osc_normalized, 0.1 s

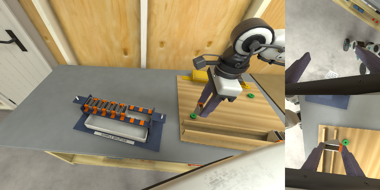R 320 -319 179, -1 0 -100, 88 -48 0, 51. L 180 449 235, 0 0 -100, 29 -96 0, 128. Base. Head -17 48. Camera 145 -23 540, 63 -20 -75, -30 -96 0

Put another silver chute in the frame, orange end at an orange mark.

[0.055, 0.131, 0.020, -0.008, 0.008, -0.014, 0.36, 0.000, 0.000, 0.000, 0.000, 0.000, 0.000, -1.00, 0.000, 0.000, 0.000, 0.000, 0.000]
